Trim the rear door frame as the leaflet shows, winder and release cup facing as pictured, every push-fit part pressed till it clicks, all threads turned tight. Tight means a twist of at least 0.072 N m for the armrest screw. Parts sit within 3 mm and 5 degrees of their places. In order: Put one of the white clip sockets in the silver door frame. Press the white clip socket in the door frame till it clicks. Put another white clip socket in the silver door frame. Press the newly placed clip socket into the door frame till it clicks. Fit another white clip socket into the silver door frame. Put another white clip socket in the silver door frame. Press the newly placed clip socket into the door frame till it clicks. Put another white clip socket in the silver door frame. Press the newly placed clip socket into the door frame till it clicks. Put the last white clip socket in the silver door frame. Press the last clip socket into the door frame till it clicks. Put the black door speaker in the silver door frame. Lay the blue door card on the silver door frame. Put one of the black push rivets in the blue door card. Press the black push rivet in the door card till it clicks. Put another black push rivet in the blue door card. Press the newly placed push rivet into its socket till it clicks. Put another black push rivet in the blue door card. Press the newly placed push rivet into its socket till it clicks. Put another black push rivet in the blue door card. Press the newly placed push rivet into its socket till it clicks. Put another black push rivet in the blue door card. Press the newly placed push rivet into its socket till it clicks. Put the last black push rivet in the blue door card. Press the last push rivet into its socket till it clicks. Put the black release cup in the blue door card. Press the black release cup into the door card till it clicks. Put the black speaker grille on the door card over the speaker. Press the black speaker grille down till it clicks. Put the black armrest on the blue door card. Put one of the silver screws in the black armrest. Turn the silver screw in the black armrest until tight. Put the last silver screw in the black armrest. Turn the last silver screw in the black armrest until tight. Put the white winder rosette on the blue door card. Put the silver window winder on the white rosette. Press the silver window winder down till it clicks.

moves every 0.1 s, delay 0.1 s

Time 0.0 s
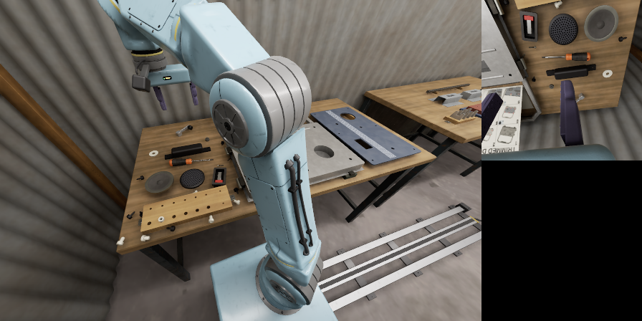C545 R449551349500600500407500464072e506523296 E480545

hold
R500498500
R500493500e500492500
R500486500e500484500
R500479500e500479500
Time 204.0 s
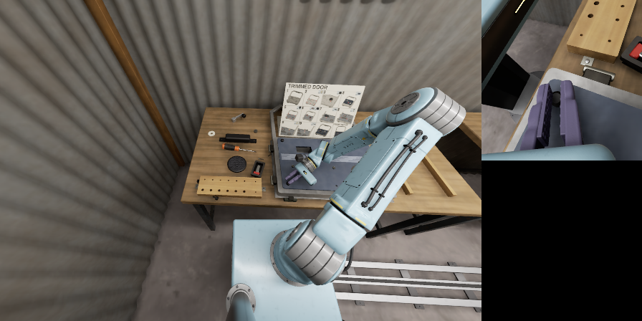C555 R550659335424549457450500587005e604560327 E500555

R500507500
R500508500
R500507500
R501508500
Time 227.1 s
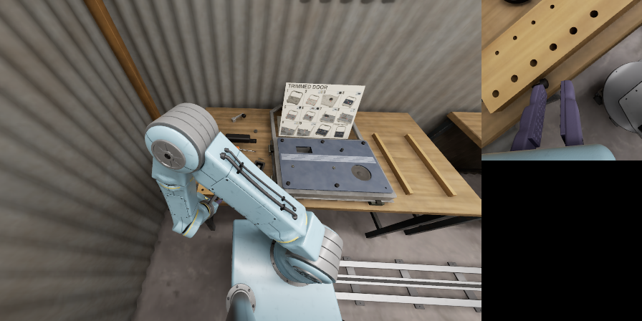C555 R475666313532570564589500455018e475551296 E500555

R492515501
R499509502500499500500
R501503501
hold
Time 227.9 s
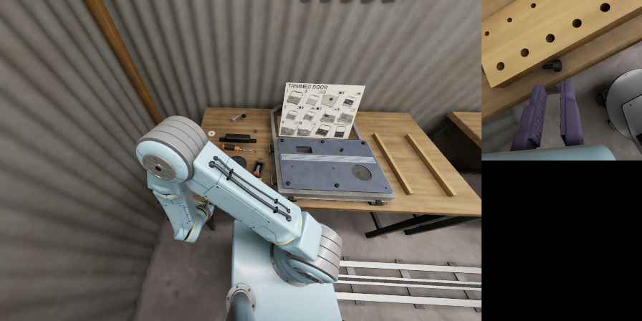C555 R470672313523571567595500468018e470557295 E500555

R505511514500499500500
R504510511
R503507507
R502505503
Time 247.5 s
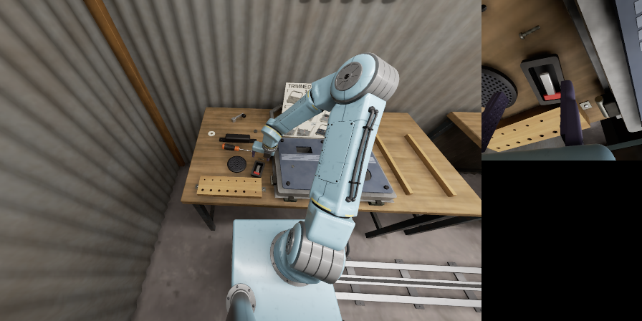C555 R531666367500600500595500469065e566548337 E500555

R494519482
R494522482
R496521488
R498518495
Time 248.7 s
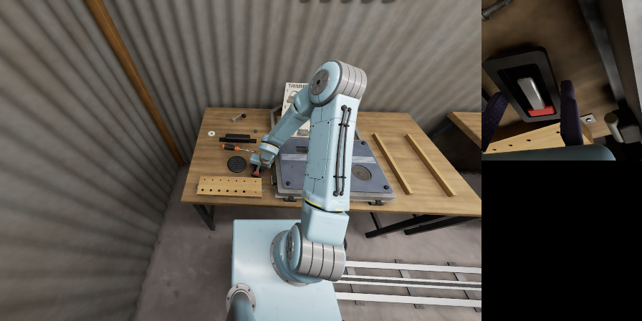C555 R529679359500600499595500470060e556553343 E500555

R501500500500500500460
R500500500500500500490
R500500500500500500490
R500500500500500500490
hold
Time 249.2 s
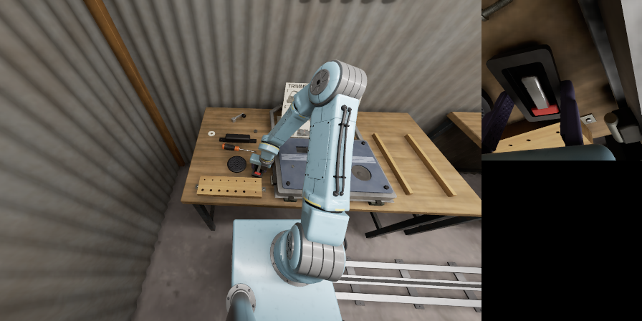C555 R529679360500600500595500470055e556553343 E500555

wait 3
R500490500
R501479501
R509465505500504500500
R519455510500509500500
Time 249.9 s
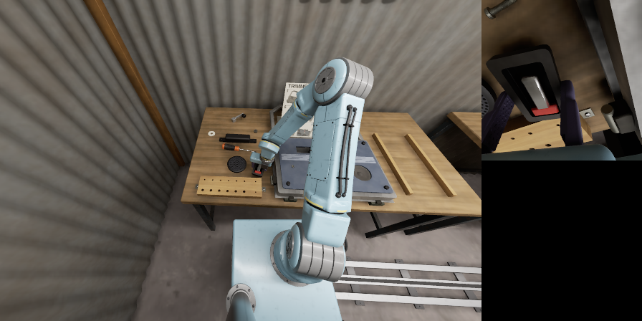C555 R529675360500600500595500470055e558550341 E500555

R530449516500514501500
R536452519500518501500
R540460522500523500500
R543467523500527499500
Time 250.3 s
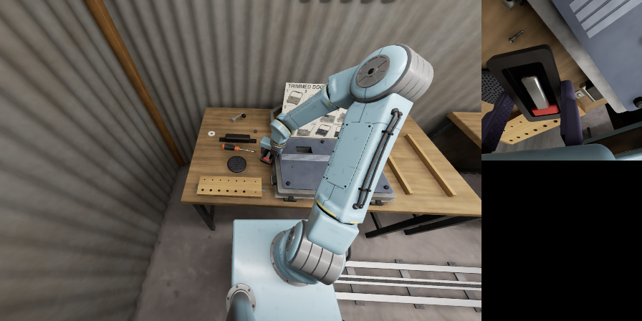C555 R542652367499600500585501448055e574538324 E500555

R545480524499530500500
R546491525500532500500
R548498525500534500500
R548502525500533499500
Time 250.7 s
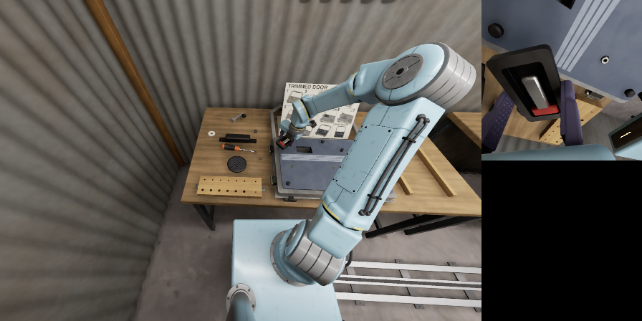C555 R559645377499600500558500419055e579538321 E500555

R547506525500530499500
R546508524500526500500
R541511521500521500500
R534513518501517499500
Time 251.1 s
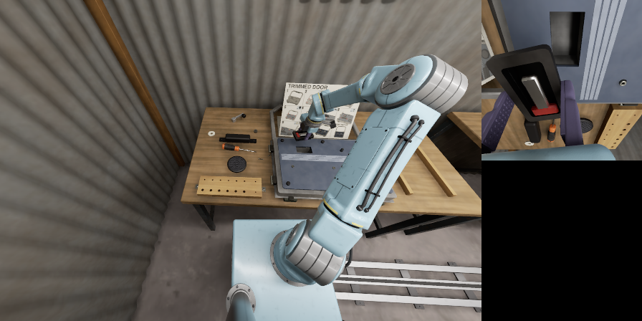C555 R579647388499600499516499401055e586545326 E500555

R521515512501510499500
R509514505500504500500
R502508501500501500500
hold
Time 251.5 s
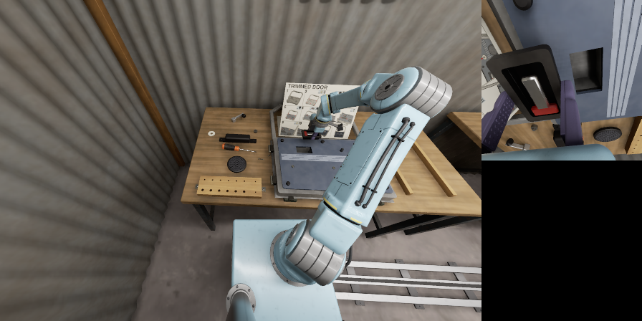C555 R589652394500600500499500400055e589551330 E500555

hold
R500500500
R499501499
R497502495
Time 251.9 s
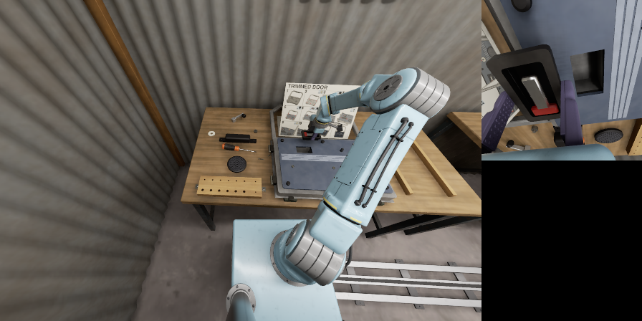C555 R589653394500600500499500400055e589552330 E500555

R494503489
R490505482e500493492
R487508477
R486508475500501500500
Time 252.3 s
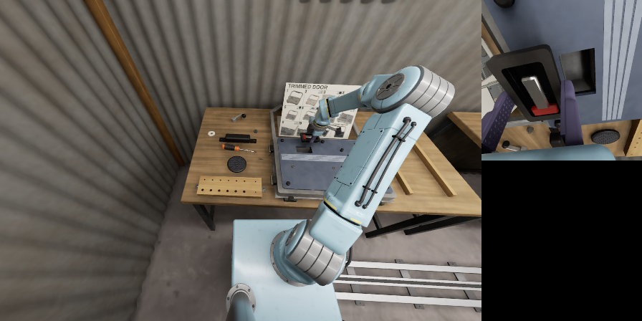C555 R587655389500600500499500400055e589550329 E500555

R487507477
R490506483
R494504490
R497505495
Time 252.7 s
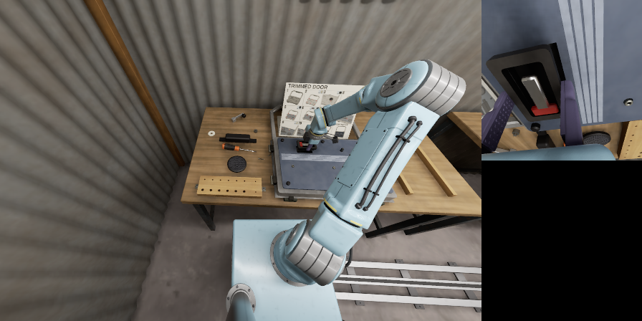C555 R582658380500600500498500400055e587546326 E500555

R500507498
R500511500
R500513500501500500500
R500511500
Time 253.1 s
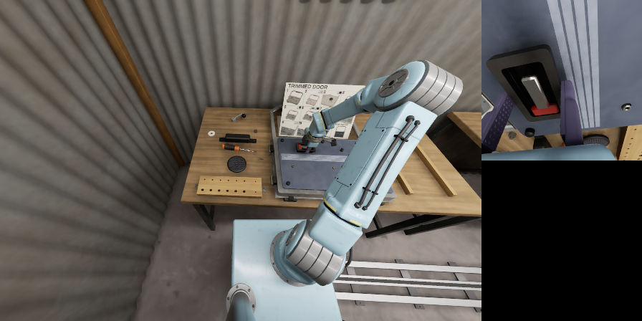C555 R581661378500600500498500400055e587547327 E500555

R500507500
hold
hold
R500502500500500500510
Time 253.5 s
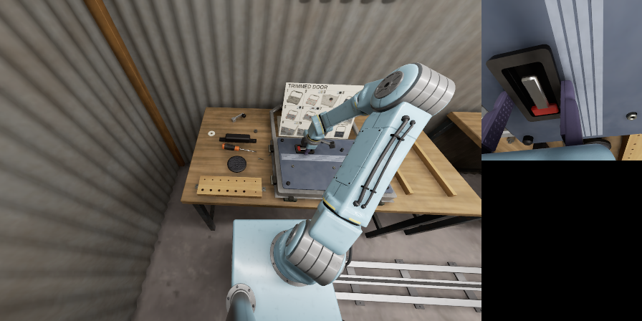C555 R581664378500600501498501400055e587549329 E500555

R500502500500500500508
hold
hold
R500498500
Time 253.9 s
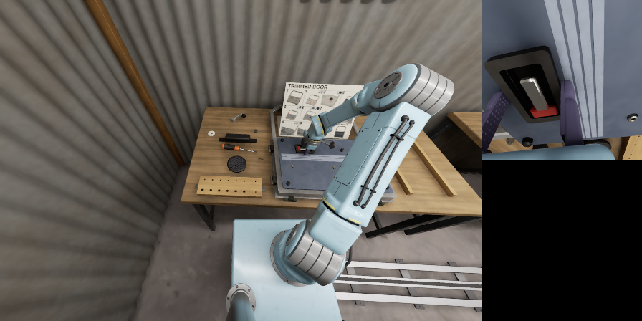C555 R581665378500600501498501400063e587549329 E500555

R500494499
R500489499
R500491503
R501496508500500500477
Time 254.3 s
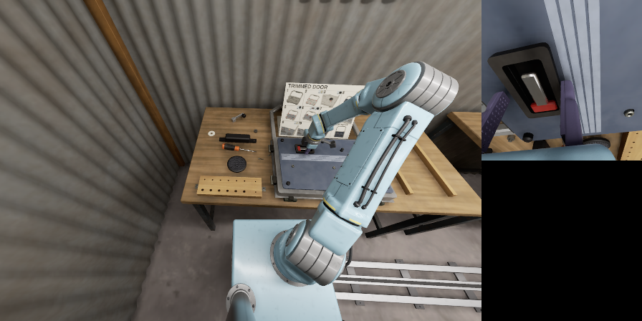C555 R581661378500600501498501400063e587547327 E500555

R501497507
R500497502
R500501500
R500506500
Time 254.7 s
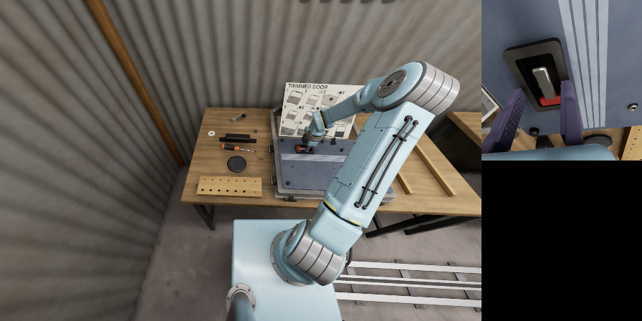C555 R581660380500600501498501400040e587547328 E500555

R500508500
R500508500
R500508500
R500511500
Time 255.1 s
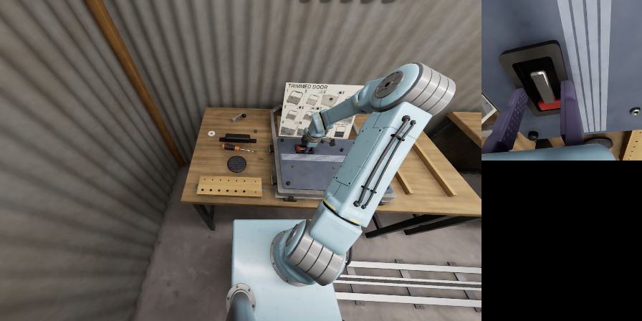C555 R581662381500600501498501400040e587549329 E500555

R500511500
hold
hold
R500503500
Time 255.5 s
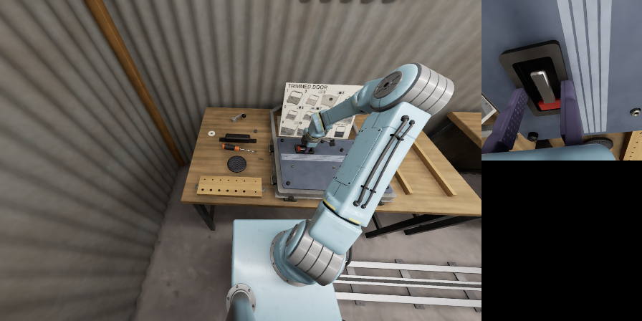C555 R581663381500600501498501400040e587549329 E500555

R498495500500501500491
R486488497500505500500
R472484495500509500475
R455491492500515500500
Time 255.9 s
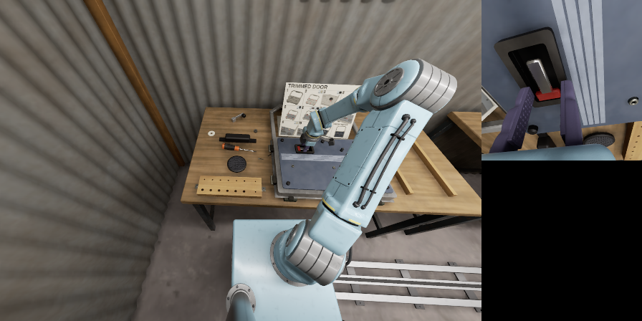C555 R577659379500600501493501400027e585547328 E500555

R443500490500519500492
R437503488500521500500
R437503488500521500500
R437504488499521501500
